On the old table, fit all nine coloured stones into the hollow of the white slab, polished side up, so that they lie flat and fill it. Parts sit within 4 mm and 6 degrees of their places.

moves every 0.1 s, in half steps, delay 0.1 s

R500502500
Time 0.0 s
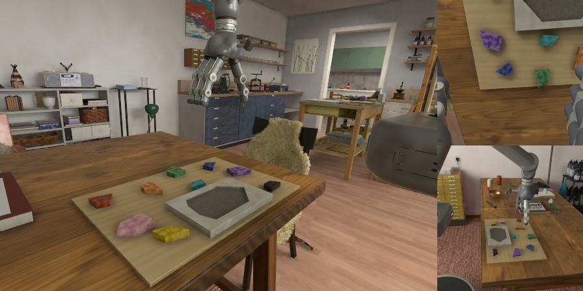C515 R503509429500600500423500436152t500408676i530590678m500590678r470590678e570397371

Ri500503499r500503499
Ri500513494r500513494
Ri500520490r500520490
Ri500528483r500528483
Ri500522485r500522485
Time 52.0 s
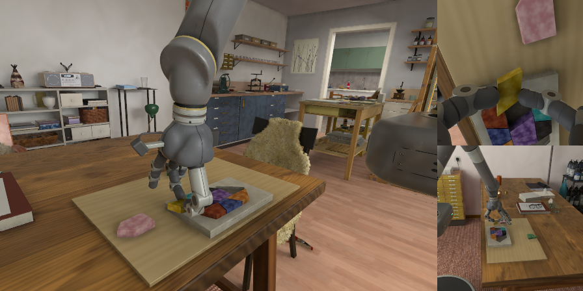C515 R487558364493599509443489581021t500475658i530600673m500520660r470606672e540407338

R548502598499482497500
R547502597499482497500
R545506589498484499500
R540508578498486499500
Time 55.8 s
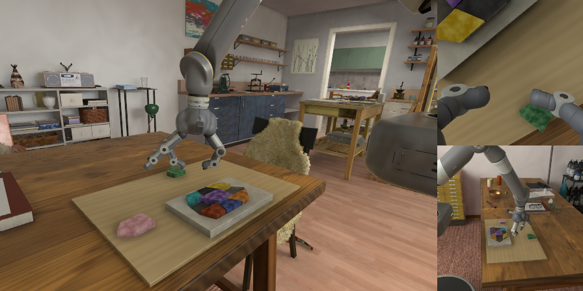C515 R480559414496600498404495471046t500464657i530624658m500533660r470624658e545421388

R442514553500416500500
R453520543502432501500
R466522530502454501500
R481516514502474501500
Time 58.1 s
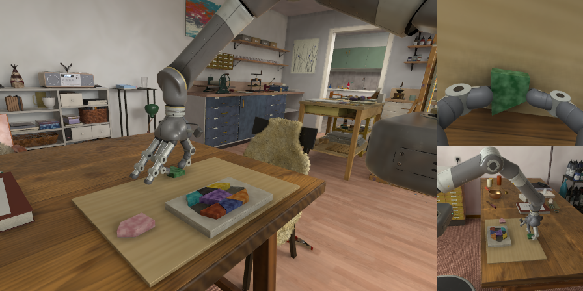C515 R467568426498600497442497419038t500468658i530624658m500529660r470623658e540438398

Rt500503499i500492506m500494498r500492506
Rt500504499i500492506r500492506
R500498500i500492506r500492506
R501488498i500492505r500492505
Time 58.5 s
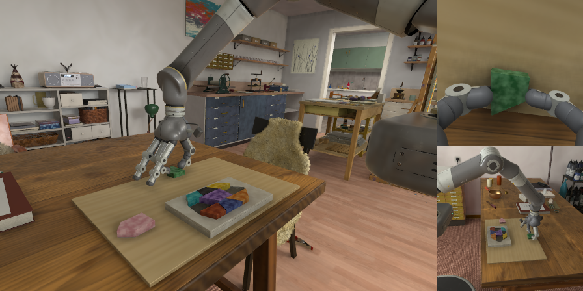C515 R467567426498600497442496419037t500468658i530613666m500528660r470613667e540438398

R504474493500504500500i500492505r500492505
R508462484500514500500i500492505r500493504
R519460455500540500500i500492504r500493504
R535468425500566500500i500492504r500494503
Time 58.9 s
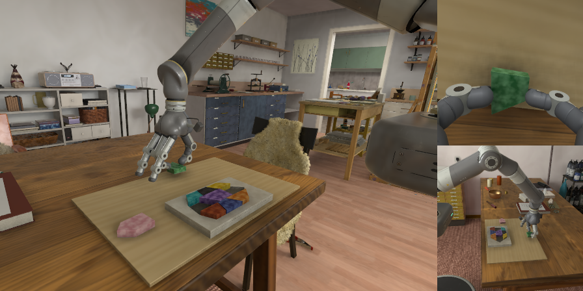C515 R469561423497600497434496425037t500468658i530605671m500528660r470605671e542430394

R543482409500580500500r500495503
R544494407498584499500
R544502407498584499500
R545502405500584500500
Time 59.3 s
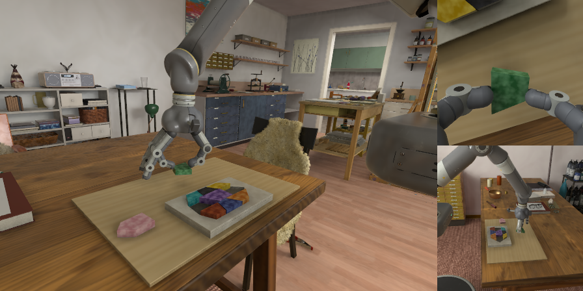C515 R478558403496600499403496476037t500468658i530598674m500528660r470599675e543416378

R543502404498582499500
R542502406498582499500
R538504415499576497500
R535506425499568497500
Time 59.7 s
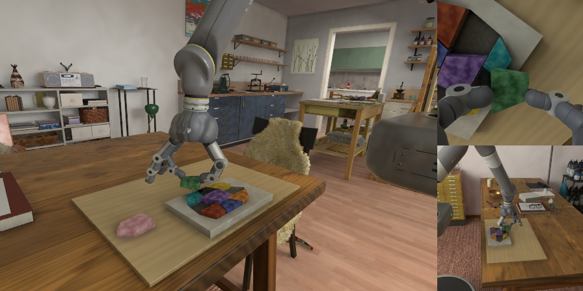C515 R487558382496600502408496539037t500468658i530598674m500528660r470599675e543408360

R527508441500552500500
R518510462500534500500
R510508480498516499500
R504504493498504499500
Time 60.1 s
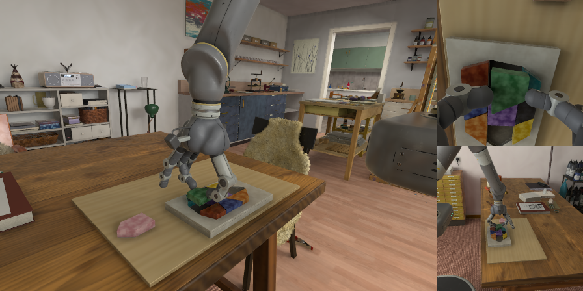C515 R493559371497600503427496568037t500468658i530598674m500528660r470599675e542407352

hold
R500500500500500500500
hold
hold
R499506502
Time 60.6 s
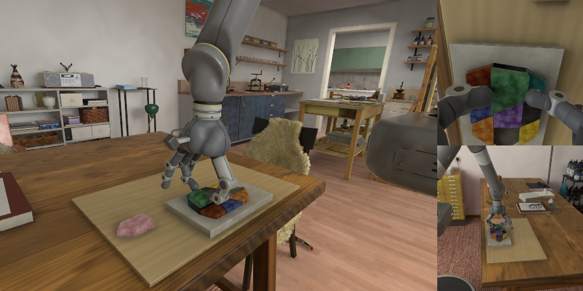C515 R493559371497600503428496569037t500468658i530598674m500528660r470599675e542406352

R501510503t500505498i500499501
R501514503
R500518500
R500518500
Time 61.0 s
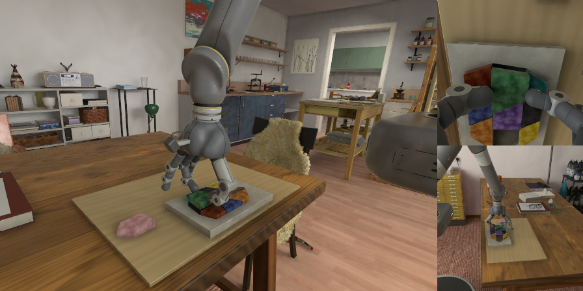C515 R493562371497600503427496569037t500469658i530598675m500528660r470599675e540408353

R500516500
R500510500
hold
hold
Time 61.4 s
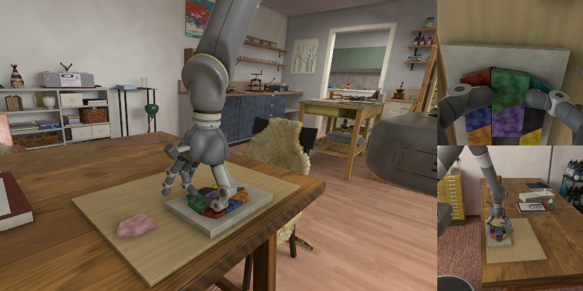C515 R493564371497600503427496569037t500469658i530597675m500529660r470599675e539409353

Rt500503498
Rt500502499m500497499
R500500500t500499500m500501500
R500496500t500498500m500502500
R500486500t500496500m500504500
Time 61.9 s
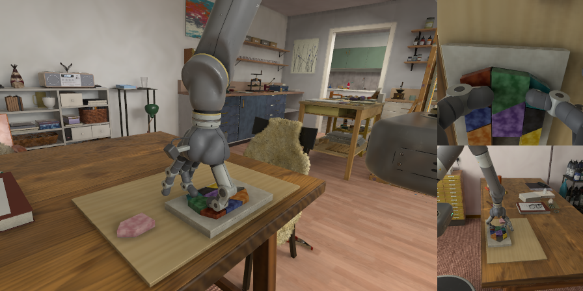C515 R493563371497600503427496569038t500468658i530597675m500529660r470599675e539409353

R498478499t500496500i500509495m500505500r500509495
R487482491i500517490m500503500r500516490
R472492484500498500500i500516490r500520487
R451498476500496500500i500516489r500515490
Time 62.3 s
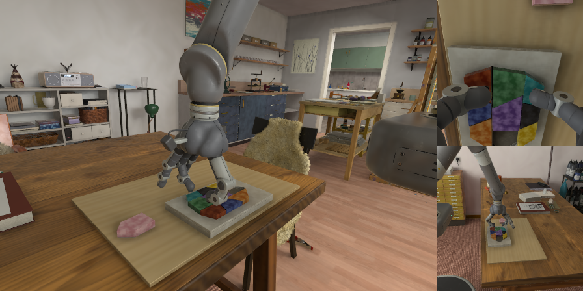C515 R490559369497600503427496568045t500465658i530611667m500533661r470613667e541407351

R435502467500494500500i500512491r500511492
R424502460500494500500i500509493r500505495
R415504454500494500500i500505496r500504496
R419510457500494500500
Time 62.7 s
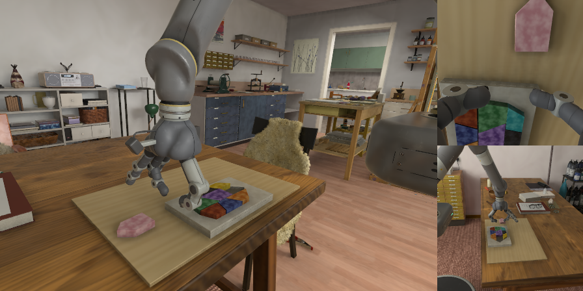C515 R473559361497600502424496565045t500465658i530623658m500533661r470623658e533413346

R431516462500496500500i500501499
R448520473501496503500
R464520482
R484514492i500501499
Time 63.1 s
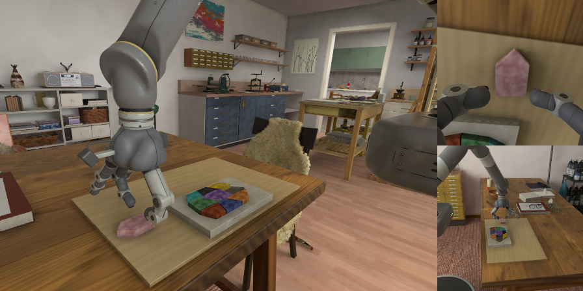C515 R461563354497600503422496563045t500465658i530624658m500533661r470624657e526420343

hold
R501502498
hold
R500504500
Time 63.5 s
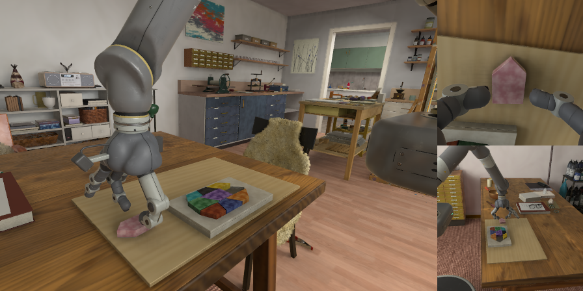C515 R460563354497600503422496563045t500465658i530625657m500533661r470624657e526420343

R502516501
R502526501
R500524500
R499514502
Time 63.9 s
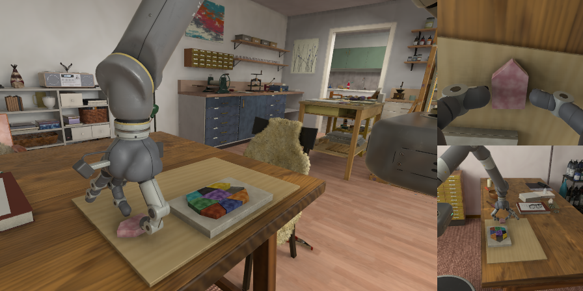C515 R460567354497600503422496563045t500465658i530625657m500533661r470624657e524423343

R502508501
hold
R500502500
hold
Rt500502500m500495499
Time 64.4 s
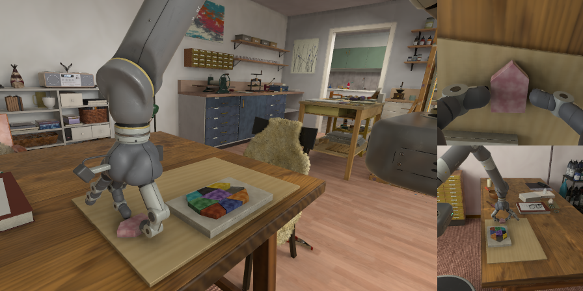C515 R460568354497600503422496563045t500465658i530625657m500533661r470624657e524423343

Rt500503500
R500504500t500504500m500495499
Rt500506500m500495500
Rt500501500m500500501
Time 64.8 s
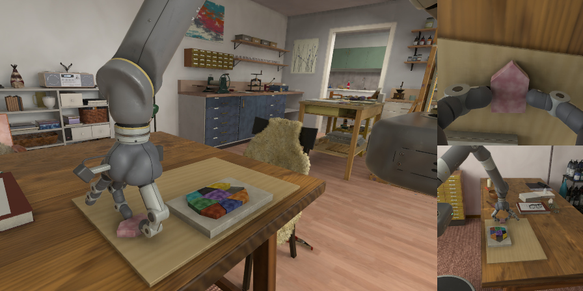C515 R460568354497600503422496563038t500468658i530625657m500529660r470624657e524423343

Rt500502499i500498502m500497499r500499501
Rt500503499i500493506m500495498r500494505
Rt500503499r500493506
Ri500492506m500494498r500492506
Ri500492506r500492506
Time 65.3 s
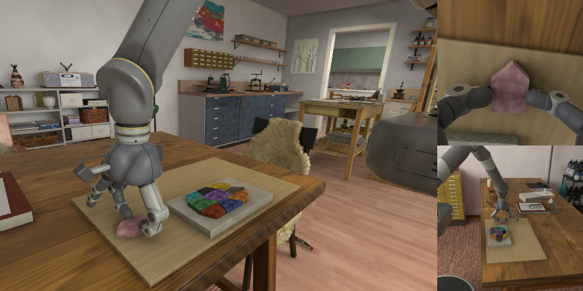C515 R460568354497600503422496563038t500468658i530619662m500528660r470619662e524423343

Rt500504499i500492506m500495499r500492506
R500498500i500492505r500492505
R502488501i500493505r500492505
R503474502500506500500i500494504m500494498r500492505
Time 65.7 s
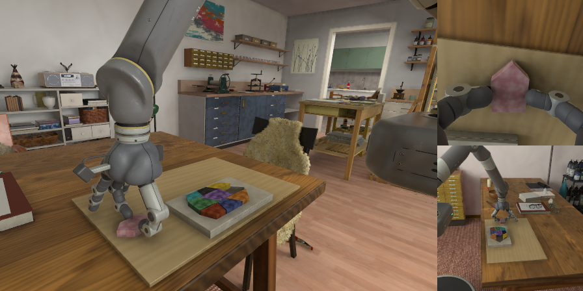C515 R460567354497600503422496563037t500468658i530608669m500528660r470608669e525422343

R510462507500518500500t500504499i500494504r500493504
R527460520498550499500i500496502r500493504
R548468533498584499500
R555484540500598500500t500504498i500498501r500496502
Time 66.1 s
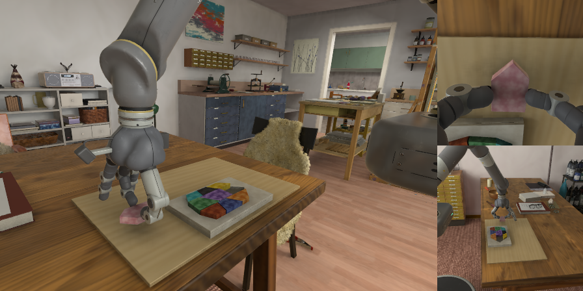C515 R465559357498600503443496582037t500468658i530603673m500528660r470601673e530416340

R555496540501600498500i500497501
R555502540501600498500
R556502542500600500500i500497501
R556502542500600500500i500497501
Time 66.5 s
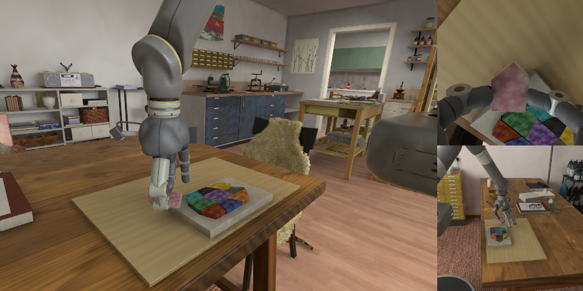C515 R477558366501600504517496598037t500468658i530600674m500528660r470598675e533413336

R556502542501600498500
R555502540501598498500
R555502540500598500500
R556502542500600500500
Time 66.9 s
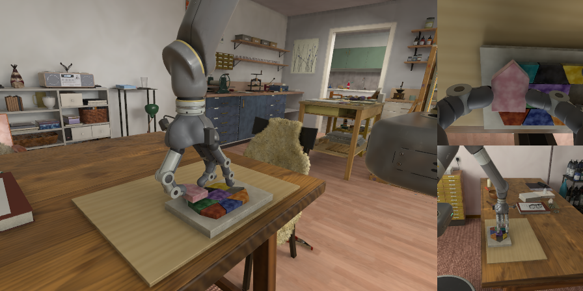C515 R491558377503600502587497549037t500468658i530597675m500528660r470598675e534412334

R558502540501598498500
R556502539501598498500
R555504540500598500500
R551506538500590500500
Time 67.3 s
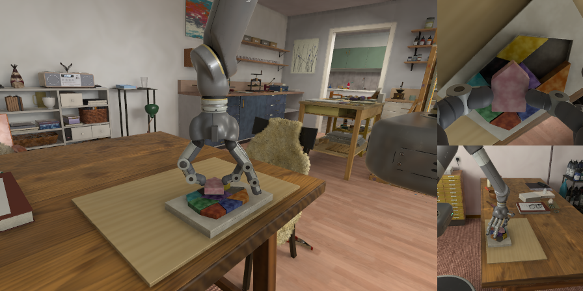C515 R502557384503600499599496484037t500468658i530597675m500528660r470598675e533413333

R545508534501576498500
R532508524501558498500
R523510515501538498500
R512506510500518500500
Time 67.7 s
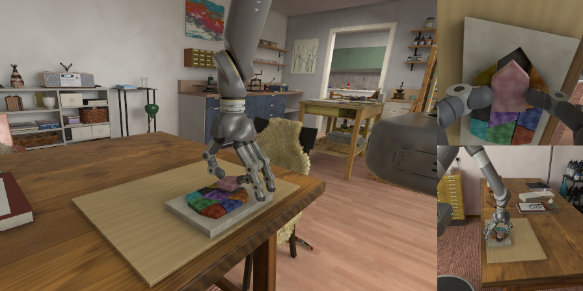C515 R512559391503600498574496433037t500468658i530597675m500528660r470598675e531415333

R502504504500506500500
R500502500
hold
hold
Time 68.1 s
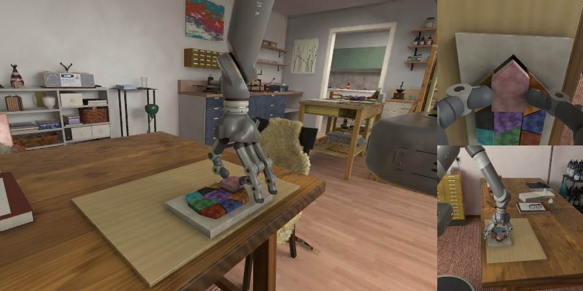C515 R512559391503600498572496431037t500468658i530597675m500528660r470598675e530415333

R500506500
R500510500
R500514500
R502518501
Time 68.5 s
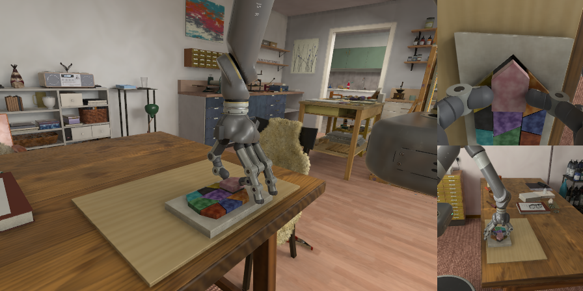C515 R512561391503600498572496431037t500468658i530597675m500528660r470598675e529416334

R502518501
R500516500
hold
R502504501
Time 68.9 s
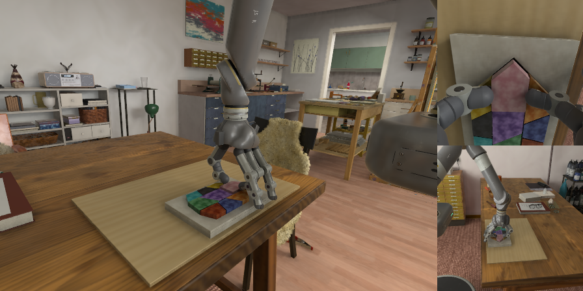C515 R512564391503600498572496431037t500468658i530597675m500528660r470598675e528418335

hold
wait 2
Rt500502499m500497499
R500502500t500501500m500499500
R500500500t500498500m500502500
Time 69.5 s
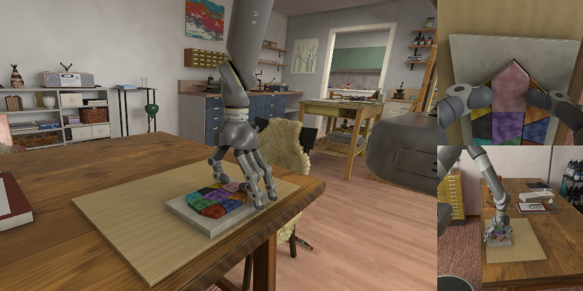C515 R512564391503600498573496431037t500468658i530597675m500528660r470598675e528418335

R500496500t500497500m500503500
R500488500t500495500i500502499m500505500r500502499
R500478500i500514493m500505500r500514492
R499470497i500517490r500516490
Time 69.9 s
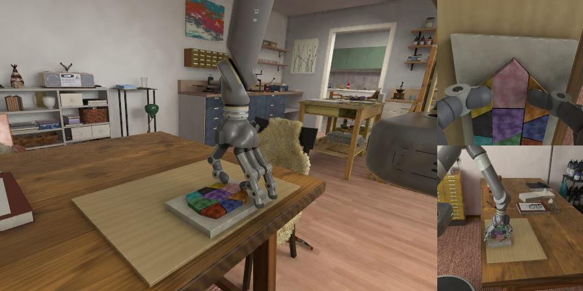C515 R512561391503600498573496431043t500465658i530598674m500532661r470599674e530416334

R498466496i500516490r500516490
R494452494501500503500i500515489r500513490
R494434491r500510492
R493418488502500501500i500508494r500508494
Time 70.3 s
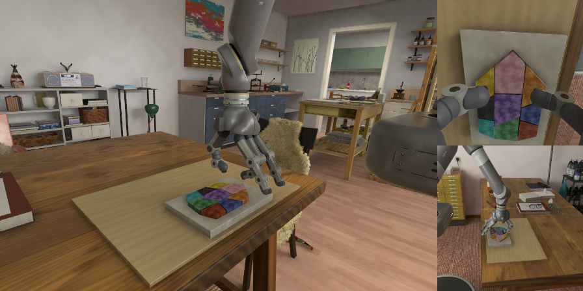C515 R511551390501600498573498431047t500464658i530619662m500534661r470618662e538409329

R492410487502500501500
R490414489502500501500i500502498
R494426491
R494446494
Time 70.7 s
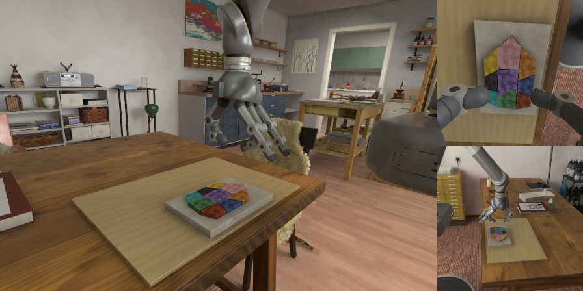C515 R510531388500600499573500431048t500464658i530624658m500535661r470625657e552400323

R493464496502500501500
R497482498
hold
hold
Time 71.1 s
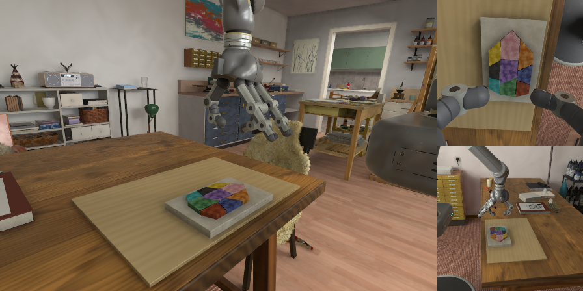C515 R509524387499600500573501431048t500464658i530624657m500535661r470624658e556398322

hold
hold
Rr500501499
hold
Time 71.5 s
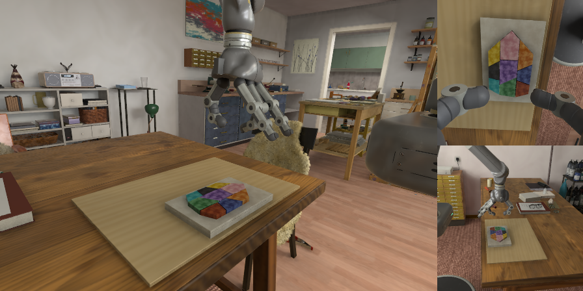C515 R509524387499600500573500431048t500464658i530624657m500535661r470624658e556398322

hold
hold
hold
hold
